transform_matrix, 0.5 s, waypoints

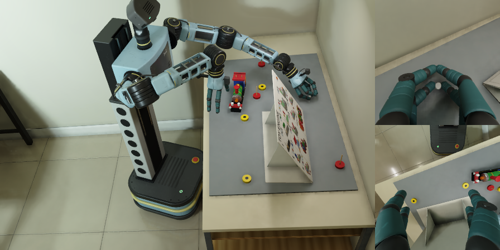R 433 -131 1075, 0 0 -100, 0 100 0, 112, tips 19 -66 131, 19 66 131, -19 66 131, -19 -66 131. L 767 262 816, 74 -19 -64, -24 -97 0, 0, tips 19 4 131, 19 -8 131, -19 -11 131, -19 14 131. Base. Camera 890 -1253 2213, -34 60 -72, 92 36 -13
right matrix: -1.000 0.000 -0.002 0.433 0.000 1.000 -0.001 -0.131 0.002 -0.001 -1.000 1.075; gripper: 0.112; thumb: 0.019 -0.066 0.131; index: 0.019 0.066 0.131; middle: -0.019 0.066 0.131; ring: -0.019 -0.066 0.131
left matrix: 0.625 -0.245 0.741 0.767 -0.157 -0.970 -0.188 0.262 0.764 0.001 -0.645 0.816; gripper: 0.000; thumb: 0.019 0.004 0.131; index: 0.019 -0.008 0.131; middle: -0.019 -0.011 0.131; ring: -0.019 0.014 0.131
base: 0.000 0.000 0.000

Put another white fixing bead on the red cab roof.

right matrix: -1.000 0.000 0.002 0.433 0.000 1.000 -0.001 -0.131 -0.002 -0.001 -1.000 1.075
left matrix: 0.606 -0.338 0.720 0.740 -0.215 -0.941 -0.260 0.259 0.766 0.003 -0.643 0.866; gripper: 0.001; thumb: 0.019 0.000 0.130; index: 0.019 -0.003 0.129; middle: -0.019 -0.006 0.129; ring: -0.019 0.010 0.129
